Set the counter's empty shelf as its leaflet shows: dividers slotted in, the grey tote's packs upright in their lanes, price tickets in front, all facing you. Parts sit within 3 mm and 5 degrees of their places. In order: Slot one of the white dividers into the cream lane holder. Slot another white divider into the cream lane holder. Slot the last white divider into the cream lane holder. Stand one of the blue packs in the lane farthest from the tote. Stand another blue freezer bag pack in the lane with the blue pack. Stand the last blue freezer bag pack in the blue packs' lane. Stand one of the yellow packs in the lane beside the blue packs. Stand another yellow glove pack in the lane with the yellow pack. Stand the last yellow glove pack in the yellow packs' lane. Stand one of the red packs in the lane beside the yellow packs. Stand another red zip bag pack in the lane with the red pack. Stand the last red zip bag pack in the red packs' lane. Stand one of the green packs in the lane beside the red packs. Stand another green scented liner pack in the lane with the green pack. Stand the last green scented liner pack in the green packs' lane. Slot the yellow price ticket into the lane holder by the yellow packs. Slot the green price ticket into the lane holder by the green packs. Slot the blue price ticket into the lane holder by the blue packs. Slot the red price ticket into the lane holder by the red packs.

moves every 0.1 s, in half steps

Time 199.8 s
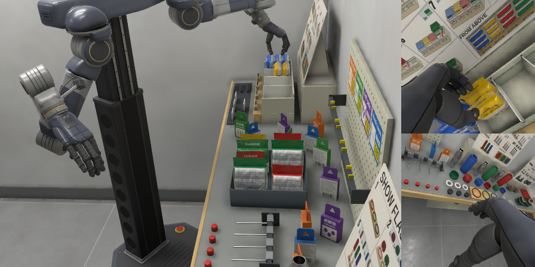C528 R415647498500600500576500435096t515488623i521606624m504606625r487607622l472604602e376657554 L576668740500600500402500522033t515477624i521429625m504429626r488428622l473427610e552592679

L498508500497498490500t500498500i500502500m500502500r500502500l500502500
L498518500496498482500t501495499i500501500m500502499r500504500l500504500
L496526502496498478500t500496500i500502500m500504500l500502500
L496532502496498478500t500498500i499500500m500501500l500502500e491514527
L496542500497498486500t500495500i500502500m500501500e490522525
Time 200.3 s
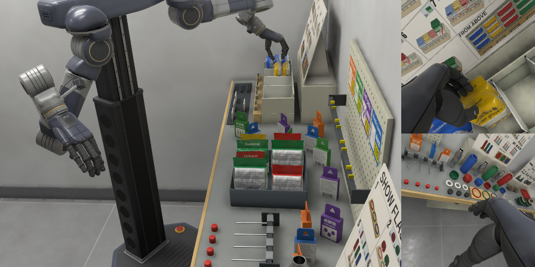C528 R415647498500600500576500435096t515488623i521606624m504606625r487607622l472604602e376657554 L576675740516599496403516519027t515473624i521431625m504432625r488432622l473430610e550594684

L498548500t500501500i500499500e493528515
L498548500t500496499i500502500m500502499e495528509
L498542500t500502500m500501500e495526509
L498538500t500497500i500501500r500504500l500504500e495522507
L496532500t500494499i500502500m500501500
